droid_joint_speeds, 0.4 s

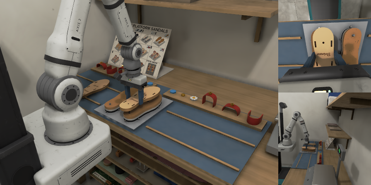R joints 3 19 140 -2 21 -2, 395 -20 845, 0 -1 -100, -1 100 -1, 60. Torso joints 465. Base. Camera -320 -633 1390, 68 56 -48, 62 -78 -3

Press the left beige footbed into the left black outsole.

[-0.56, 0.08, -0.09, 0.02, 0.01, 0.57, 0.54, 0.000, 0.000, 0.000, 0.000]
